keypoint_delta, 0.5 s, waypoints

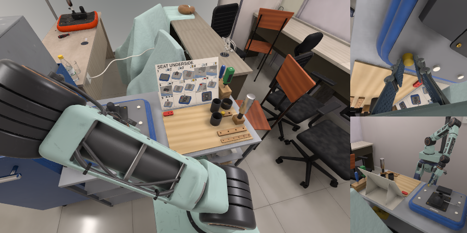R -182 678 410, 21 91 36, -85 -1 52, 25. Base. Camera 772, 0 78 62, 100 0 0

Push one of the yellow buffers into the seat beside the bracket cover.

R500500500512500493488500507 B500500500
